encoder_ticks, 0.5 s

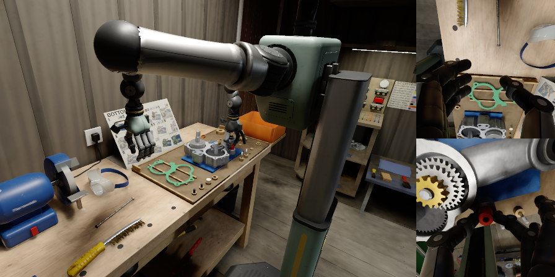R joints 88 35 -117 122 -69 -15 -85, 370 -163 102, -2 -4 -100, -17 -98 4, 18, tips 0 -18 145, 23 78 145, 0 18 146, -23 77 145. L joints 113 66 -121 115 -78 5 -43, 451 371 232, -1 0 -100, 100 -1 -1, 42, tips 0 31 144, 23 -30 146, 0 -29 146, -23 -29 146. Torso joints 918. Base. Camera -198 833 632, 54 -74 -40, -80 -60 4
3046,2443,718,3439,1264,1874,1085,18,0,-18,145,23,78,145,0,18,146,-23,77,145,3332,2795,675,3352,1166,2100,1554,42,0,31,144,23,-30,146,0,-29,146,-23,-29,146,918,0,0,2048

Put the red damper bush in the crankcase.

3039,2440,715,3433,1268,1868,1081,3,0,-8,141,23,78,145,0,3,141,-23,77,146,3332,2795,675,3352,1166,2100,1554,42,0,31,144,23,-29,146,0,-29,146,-23,-29,146,917,0,0,2048
